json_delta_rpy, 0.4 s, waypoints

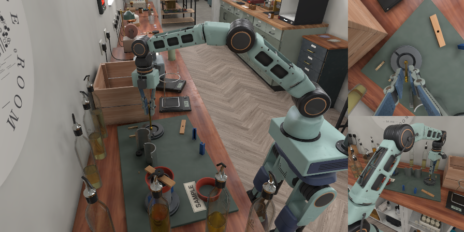R 623 -196 133, 0 0 -100, -91 41 0, 15. Base. Camera 629 699 691, -10 -83 -56, -99 15 -3

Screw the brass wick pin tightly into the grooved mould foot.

{"arm": {"position": {"x": 0.0, "y": -0.2, "z": 0.6}, "rotation": {"roll": 0.0, "pitch": 0.0, "yaw": -1.2}, "grip": 0.00}, "base": {"forward": -0.2, "left": 0.2, "turn_left": 0.0}}
